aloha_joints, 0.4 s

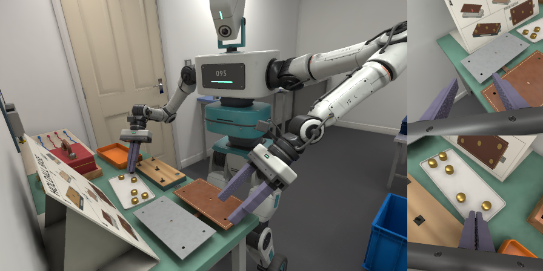R joints -3 44 -3 127 -134 75 3, 452 -267 850, 53 25 -81, 44 -90 1, 3. L joints -44 113 15 119 82 -7 -169, 505 260 928, 58 -46 -67, -62 -78 0, 76. Torso joints 366. Base. Camera 874 517 1281, -71 -62 -34, -63 77 -7
[-0.760, 1.978, 0.269, 2.069, 1.424, -0.130, -2.951, 0.60, -0.051, 0.773, -0.061, 2.212, -2.344, 1.308, 0.046, 0.02, 0.366, 0.000, 0.000, 0.000]

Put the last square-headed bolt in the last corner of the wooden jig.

[-0.762, 1.978, 0.270, 2.068, 1.422, -0.130, -2.949, 0.60, 0.099, 0.797, -0.115, 2.290, -2.233, 1.471, 0.069, 0.00, 0.366, 0.000, 0.000, 0.000]
